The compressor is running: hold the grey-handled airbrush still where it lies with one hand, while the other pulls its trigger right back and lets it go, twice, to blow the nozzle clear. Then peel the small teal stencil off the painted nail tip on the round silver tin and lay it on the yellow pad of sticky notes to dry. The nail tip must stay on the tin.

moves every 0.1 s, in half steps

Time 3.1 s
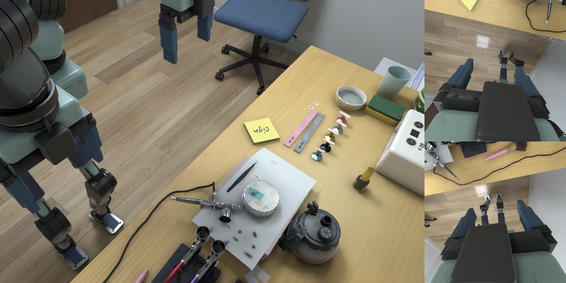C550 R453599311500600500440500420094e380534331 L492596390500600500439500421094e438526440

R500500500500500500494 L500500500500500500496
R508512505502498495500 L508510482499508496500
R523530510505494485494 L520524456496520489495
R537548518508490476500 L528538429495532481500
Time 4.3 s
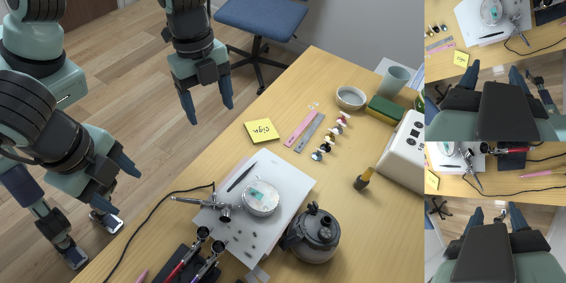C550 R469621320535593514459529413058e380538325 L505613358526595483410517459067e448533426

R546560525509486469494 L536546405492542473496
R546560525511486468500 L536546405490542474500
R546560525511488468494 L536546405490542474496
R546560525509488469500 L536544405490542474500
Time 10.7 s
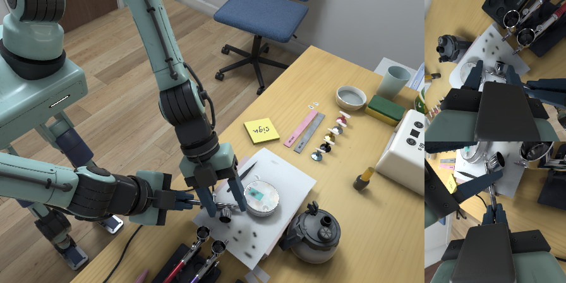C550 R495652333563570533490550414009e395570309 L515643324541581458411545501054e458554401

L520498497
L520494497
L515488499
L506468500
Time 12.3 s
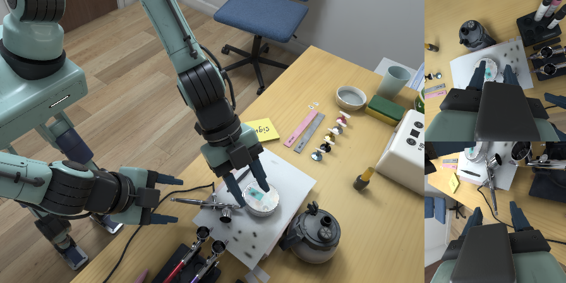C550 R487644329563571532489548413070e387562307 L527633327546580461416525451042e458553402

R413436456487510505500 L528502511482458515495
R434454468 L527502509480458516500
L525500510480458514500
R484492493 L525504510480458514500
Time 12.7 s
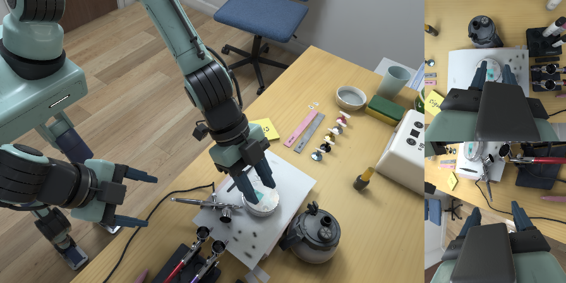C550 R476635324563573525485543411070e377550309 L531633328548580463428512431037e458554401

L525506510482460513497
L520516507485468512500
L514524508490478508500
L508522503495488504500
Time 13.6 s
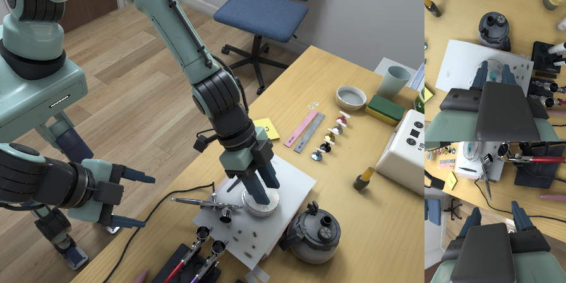C550 R475635323563574525485543411070e376550309 L535637330550580466444500417034e458557398

L500510500500500500497
L500522500
L500528500
L500526500500500500497
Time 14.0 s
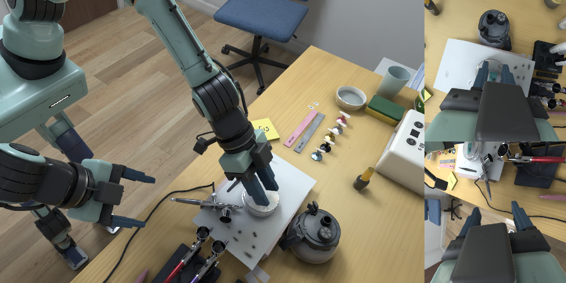C550 R475635323563574525485543411070e376550309 L535639330550580466444500417031e458558397

hold
hold
hold
hold
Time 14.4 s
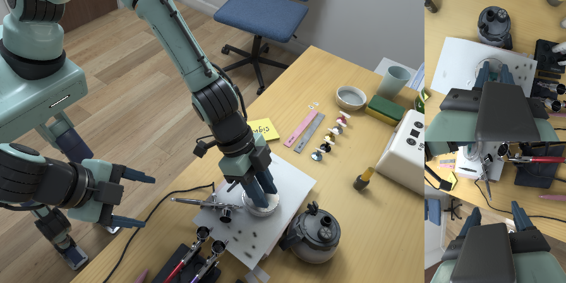C550 R475635323563574525485543411070e376550309 L535641330550580466444500417028e459559397

L500502500500500500497
hold
L500500500500500500497
hold
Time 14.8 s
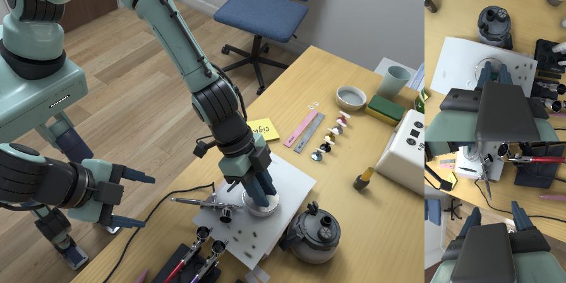C550 R475635323563574525485543411070e376550309 L535642330550580466444500417022e459559397

L501500502500500500497
hold
L500500500500500500497
hold
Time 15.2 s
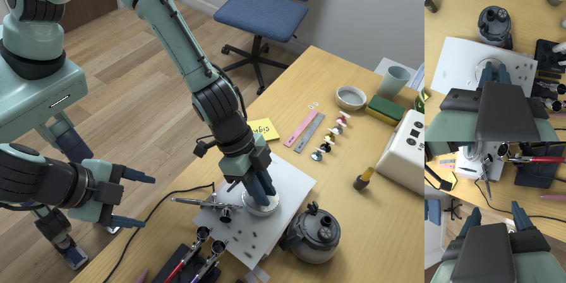C550 R475635323563574525485543411070e376550309 L535642330550580466444500417018e459559397

hold
L500500500
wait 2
L500498500499500496500
L500496500495500493500
L500494500494500490500
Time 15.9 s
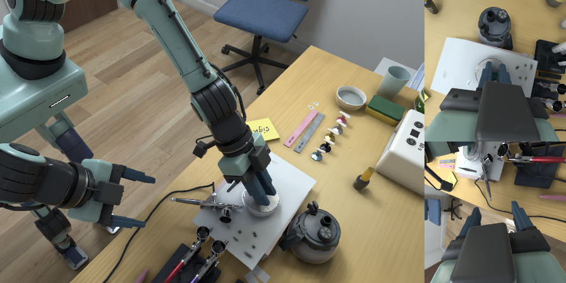C550 R475635323563574525485543411070e376550309 L535641330552578465444500417018e458559396

L500492500491500488500
L498492501491500488500
L498490501491500488500
L498486501
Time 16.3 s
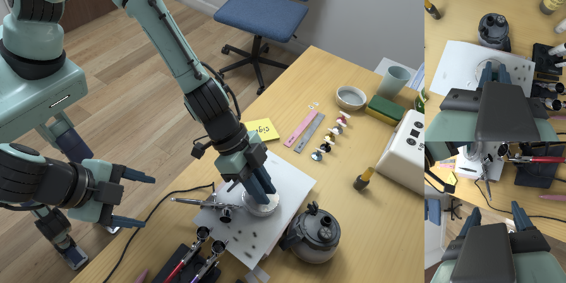C550 R475635323563574525485543411070e376550309 L535640330556574462444500417018e455556394

L500480500
L500466500
L500458500
L500464500
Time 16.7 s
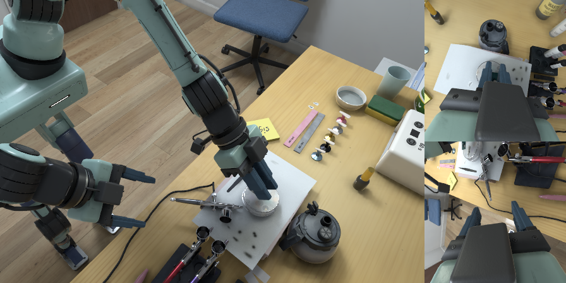C550 R475635323563574525485543411070e376550309 L535636330557572461444500417018e453554395

hold
hold
hold
hold
L508504542500498500500
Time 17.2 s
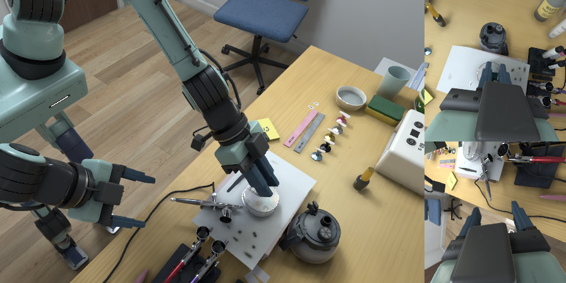C550 R475635323563574525485543411070e376550309 L535633330557572461444500417018e453552396

L517506583500496500500
L525510621500494500500
L528512635500494500500
L527516637500494500500
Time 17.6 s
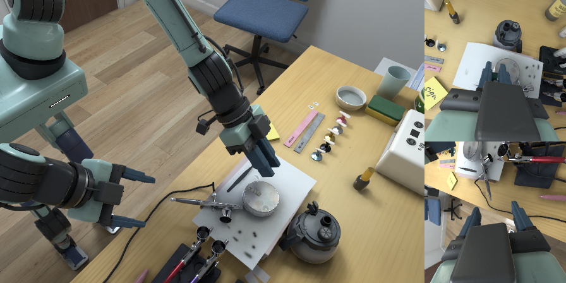C550 R475635323563574525485543411070e376550309 L538634345558572463446500416018e454548403

L527520637500492500500
L527528633
L527536631500494500500
L525548626500494500500e526508546
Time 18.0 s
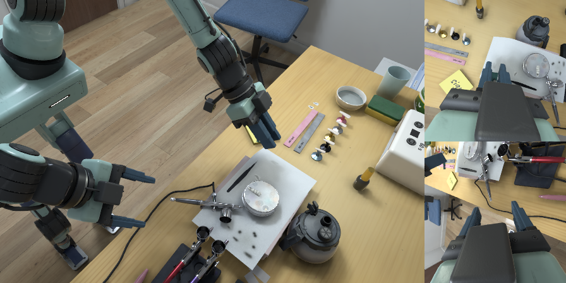C550 R475635323563574525485543411070e376550309 L542637364560572464449500414018e457546413

L523558622500494500500
L524566617500494500500
L523568609500494500500
R500500500 L516552580
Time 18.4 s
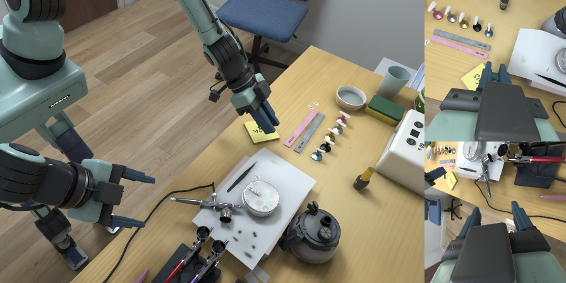C550 R475635323563574525485543411070e376550309 L546648385561572467452500412018e462550419

L508532548
hold
hold
hold
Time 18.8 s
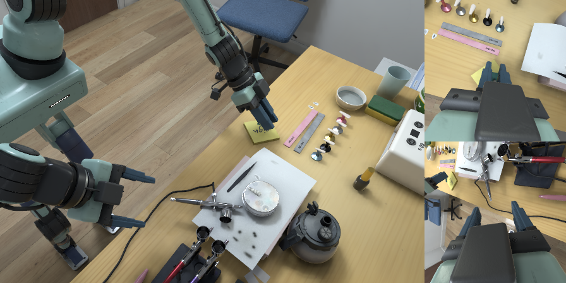C550 R475635323563574525485543411070e376550309 L547652391561572467453500412018e464552420

hold
L501518504
L503534507
L503540507
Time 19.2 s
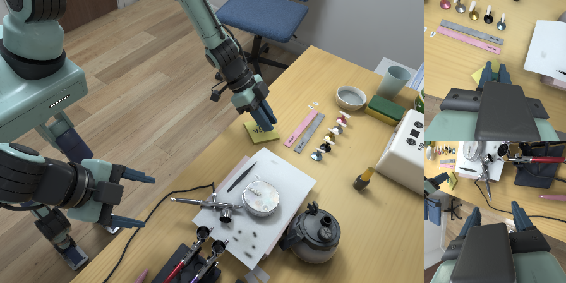C550 R475635323563574525485543411070e376550309 L547654391561572467453500412018e465553420

L502532506
L501518502
L500508500
hold
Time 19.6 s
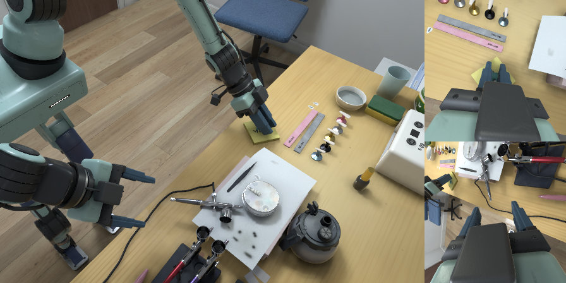C550 R475635323563574525485543411070e376550309 L547658392561572467453500412018e466556418

hold
hold
L500500500500500500512
hold
L500496500
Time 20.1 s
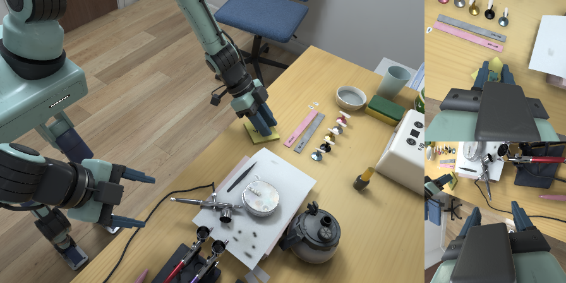C550 R475635323563574525485543411070e376550309 L547658392561572467453500412030e467556418

L496474501
L489448504500500500510
L470422516
L450408526500500500510
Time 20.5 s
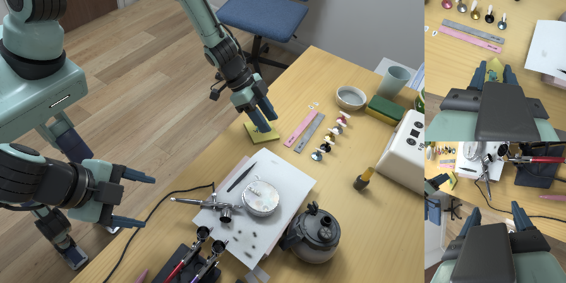C550 R475635323563574525485543411070e376550309 L546652392561572467453500412040e464551421

L433404537
L427406539
L443432530
hold
